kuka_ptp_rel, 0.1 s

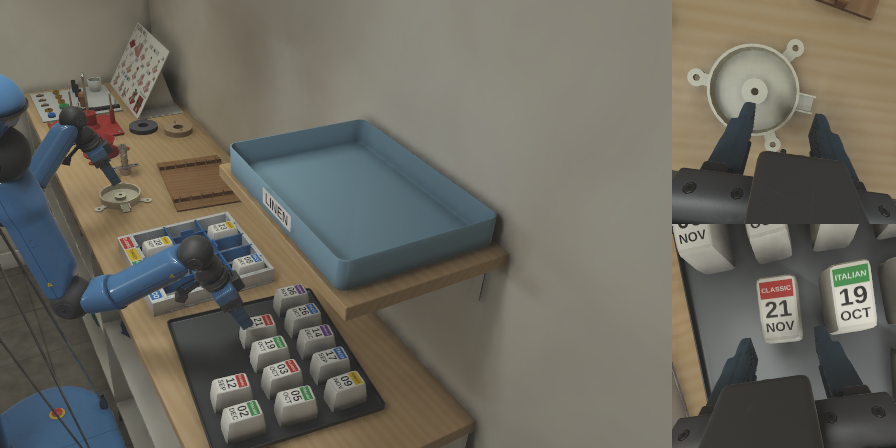R joints 31 8 116 11 -99 -21, 494 -418 104, 44 -4 -90, -10 -99 -1, 58. L joints 30 -7 135 12 -108 -25, 398 349 111, 39 0 -92, 0 -100 0, 55. Torso joints 712. Base. Camera 21 -1544 1141, 45 71 -54, 86 -51 6

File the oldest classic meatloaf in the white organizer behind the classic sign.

R: PTP_REL {A1 3.23, A2 0.24, A3 -0.48, A4 0.81, A5 0.02, A6 -2.25}
